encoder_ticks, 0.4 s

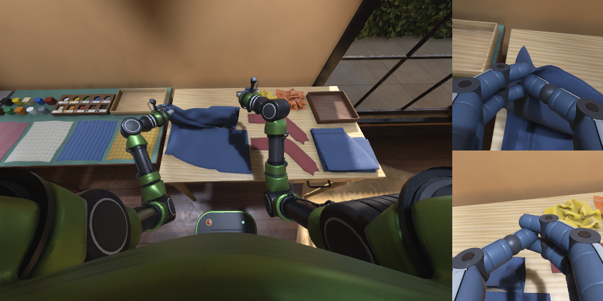R joints -8 12 124 35 -72 82, 659 -94 1080, 90 1 -43, 1 -100 0, 0, tips 0 2 139, 12 1 143, -12 1 143. L joints 23 7 110 61 -78 51, 659 309 976, 90 1 -43, 1 -100 0, 0, tips 0 4 141, 12 -6 144, -12 -7 145. Torso joints 578. Base. Head 0 62. Camera 97 0 1565, 47 0 -88, 0 -100 0
1956,2180,3456,2448,1226,2979,0,0,2,139,12,1,143,-12,1,143,2307,2129,3296,2743,1158,2630,0,0,4,141,12,-6,144,-12,-7,145,578,0,0,2048,2047,2753

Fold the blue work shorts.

1959,2174,3464,2450,1231,2973,0,0,-6,145,12,4,147,-12,4,147,2310,2126,3298,2750,1161,2623,0,0,-16,128,12,12,134,-12,12,134,578,0,0,2048,2047,2753
